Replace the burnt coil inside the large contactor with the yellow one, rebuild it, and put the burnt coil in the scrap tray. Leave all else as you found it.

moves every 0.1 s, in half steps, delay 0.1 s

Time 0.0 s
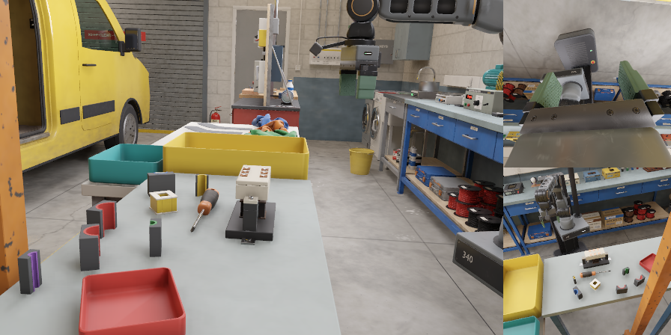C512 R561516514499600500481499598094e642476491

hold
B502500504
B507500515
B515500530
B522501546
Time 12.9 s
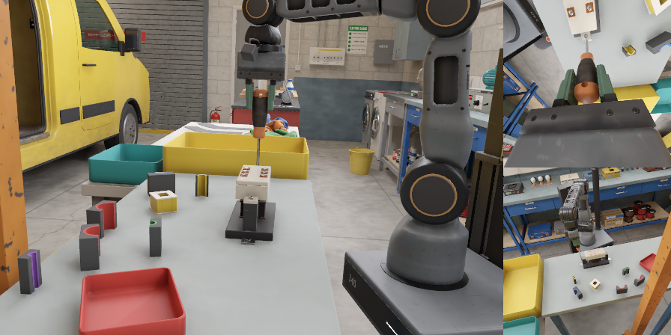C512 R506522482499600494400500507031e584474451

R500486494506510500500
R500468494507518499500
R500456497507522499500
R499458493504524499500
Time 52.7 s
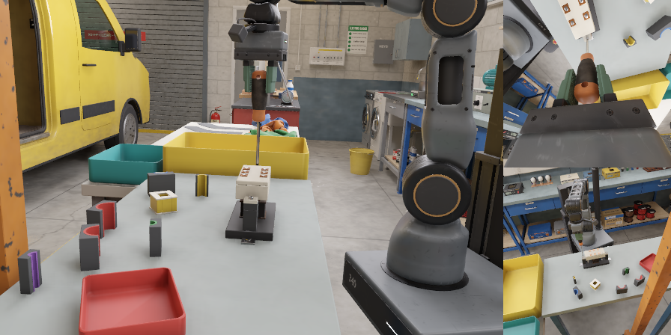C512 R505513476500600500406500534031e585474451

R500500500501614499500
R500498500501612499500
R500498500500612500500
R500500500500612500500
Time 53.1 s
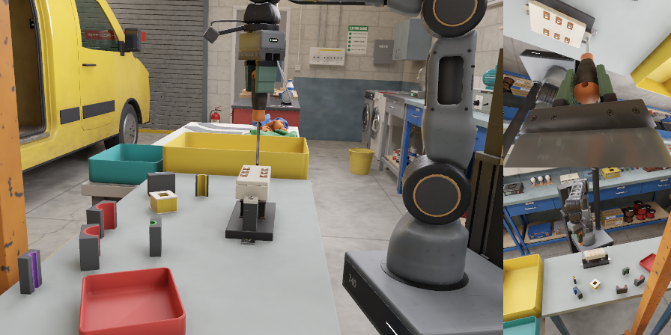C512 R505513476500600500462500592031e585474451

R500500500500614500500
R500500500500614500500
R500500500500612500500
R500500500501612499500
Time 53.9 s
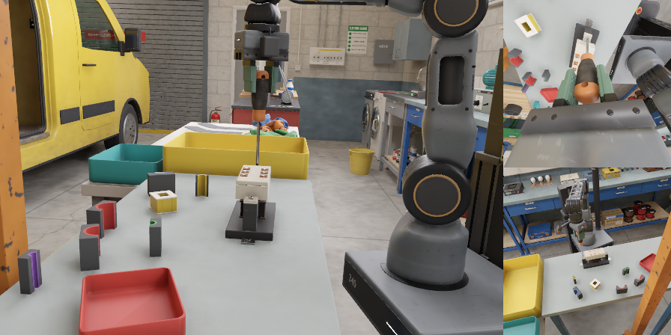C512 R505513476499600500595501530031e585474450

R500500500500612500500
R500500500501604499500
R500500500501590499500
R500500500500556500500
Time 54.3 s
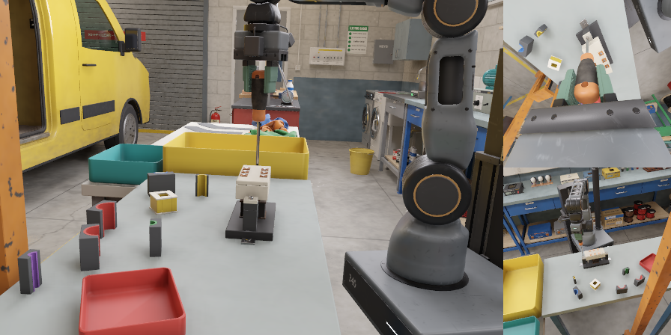C512 R505513476500600501589500454031e585474451

hold
R500498500500504500500
hold
R500500500
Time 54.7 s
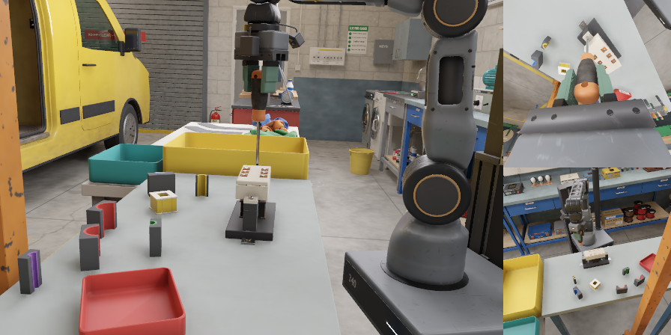C512 R505513476500600500580500440031e585474451

R500502500
R500512500
R501520501500494500500
R501514501500462500500
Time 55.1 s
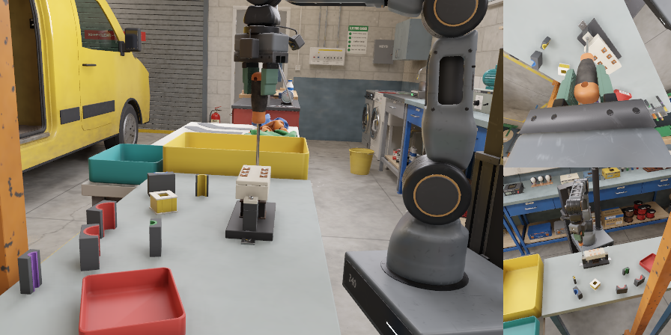C512 R505514476500600500580500440031e585474451

R500506500500426500500
R500506500500402500500
R500506500500392500500
R499506501500388500500
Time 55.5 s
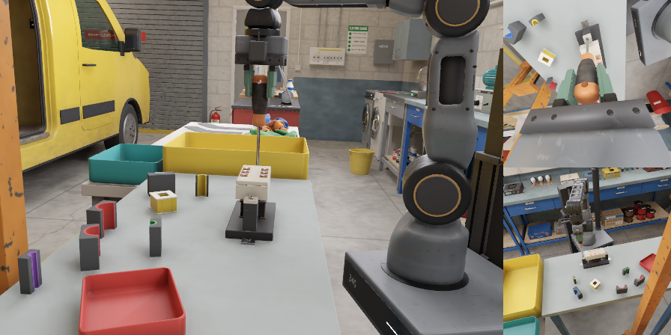C512 R505515476499600501600501491031e586474450

R497504500500386500500
R499506501500386500500
R500506500499386501500
R500506500499386501500
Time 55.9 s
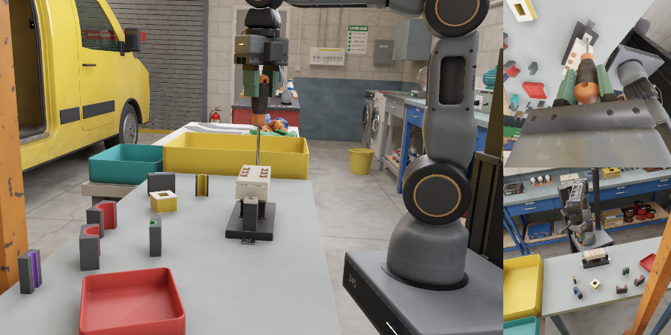C512 R505515476499600500574500567031e586474450

R497504500500384500500
R497506500500386500500
R499506499499388501500
R500506500499386501500
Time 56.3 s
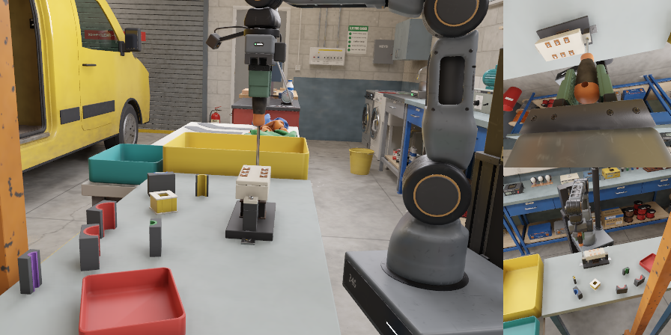C512 R505515476499600500501500600031e585474450

R500504500500386500500
R500504500499386499500
R500504500499386499500
R500504500497386500500
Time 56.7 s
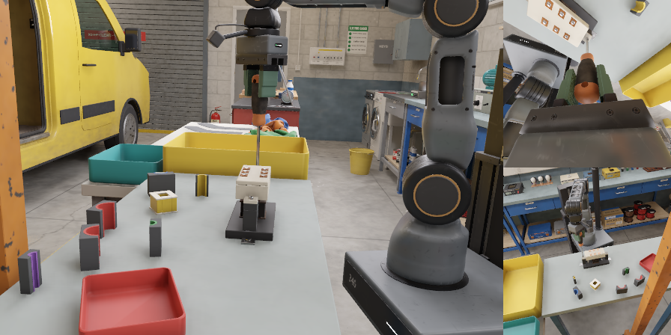C512 R505515476500600500427500568031e585474450

R500504500499386501500
R500504500499386501500
R499504499500386500500
R497504500500386500500
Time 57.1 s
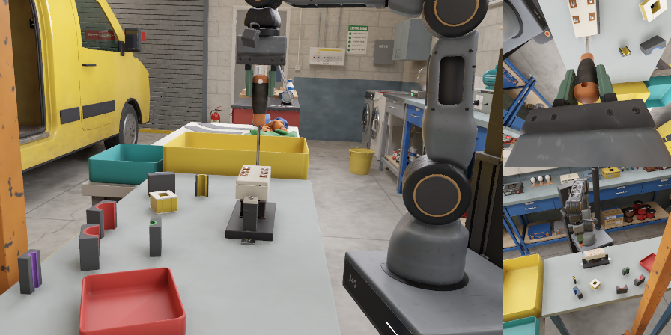C512 R505515476500600500400500493031e585474450

R499504501499388499500
R500504500497394500500
R500504500499408501500
R500504500500442500500
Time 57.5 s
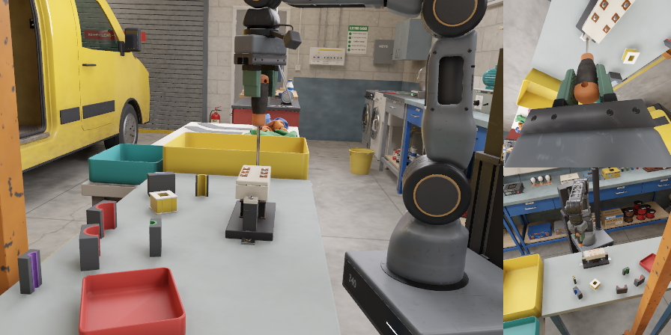C512 R505515476500600500440500420031e585474451

hold
hold
hold
R500492500
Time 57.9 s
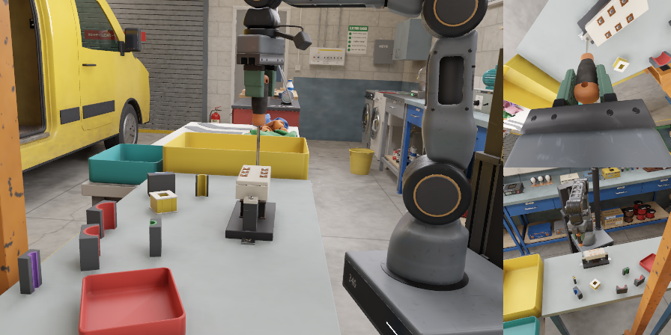C512 R505515476501600500448501414031e585474451

R500476500500502500500
R499452499500512500500
R500440494500522500500
R499452479500528500500
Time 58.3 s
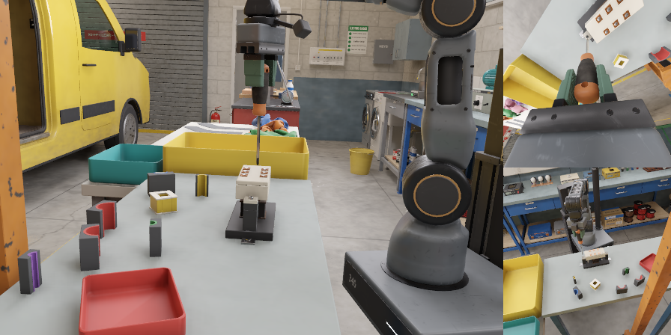C512 R505508476501600500443501418031e584474451

R498470459500528500500
R496486436500532500500
R495496422500536500500
R497500415500538500500
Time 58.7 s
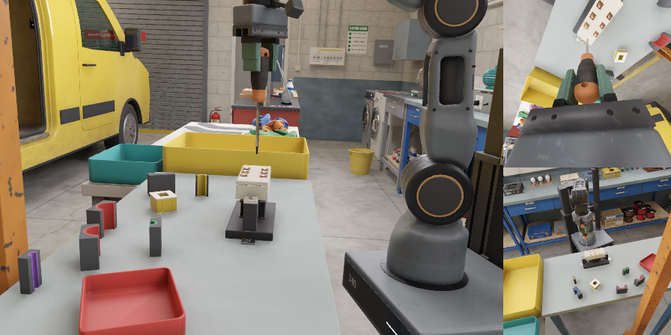C512 R504502466500600500426501433031e584474450

R497500415499538499500
R495500414499538499500
R495502417500538500500
R495506425500534500500
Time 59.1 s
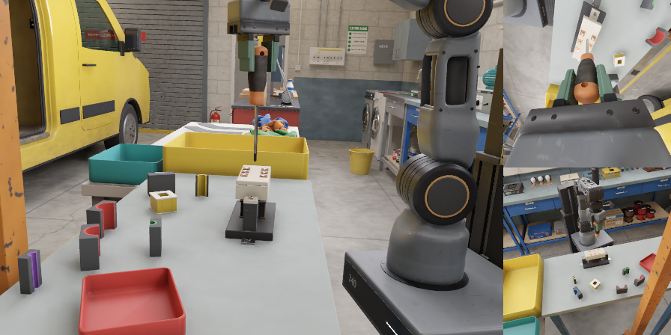C512 R503502447501600500410501456031e585474450

R497514441500532500500
R497532463500528500500
R499548484499524501500
R500546497499518501500
